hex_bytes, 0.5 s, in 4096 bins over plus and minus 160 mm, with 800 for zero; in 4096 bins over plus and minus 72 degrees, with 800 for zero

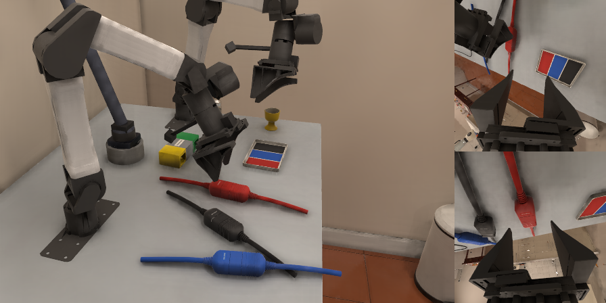R -7 491 807, 49 86 -15, 31 -1 95, 75. L 82 374 980, -16 86 -48, 26 51 82, 62. Camera 1358, 1 48 88, 100 -2 0

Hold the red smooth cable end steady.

7DE7B18A181F7FC8280007FB7F68018057FE7FE2C6
